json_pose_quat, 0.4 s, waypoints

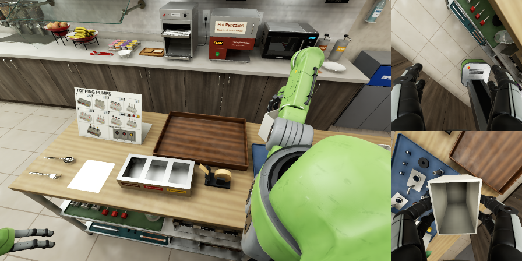R 356 -687 306, 1 -1 -100, 98 -18 1, 74, tips 18 -46 147, 18 44 146, -18 44 146, -18 -46 146. L 470 316 189, 0 0 -100, 0 -100 0, 126, tips 18 74 147, 18 -74 147, -18 -74 147, -18 74 147. Base. Head -35 45. Camera 99 -50 800, 58 -40 -71, -57 -82 0
{"right": {"position": [0.356, -0.687, 0.306], "rotation": [0.006, 0.767, 0.642, 0.000], "gripper": 0.074, "thumb": [0.018, -0.046, 0.147], "index": [0.018, 0.044, 0.146], "middle": [-0.018, 0.044, 0.146], "ring": [-0.018, -0.046, 0.146]}, "left": {"position": [0.470, 0.316, 0.189], "rotation": [0.002, -1.000, 0.000, 0.000], "gripper": 0.126, "thumb": [0.018, 0.074, 0.147], "index": [0.018, -0.074, 0.147], "middle": [-0.018, -0.074, 0.147], "ring": [-0.018, 0.074, 0.147]}, "base": [0.000, 0.000, 0.000], "head": [-0.611, 0.785]}

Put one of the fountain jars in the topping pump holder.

{"right": {"position": [0.473, -0.560, 0.313], "rotation": [0.000, 0.684, 0.730, 0.003], "gripper": 0.059, "thumb": [0.018, -0.027, 0.145], "index": [0.018, 0.012, 0.140], "middle": [-0.018, 0.011, 0.140], "ring": [-0.018, -0.009, 0.139]}, "left": {"position": [0.470, 0.317, 0.189], "rotation": [0.001, -1.000, 0.000, 0.001]}}
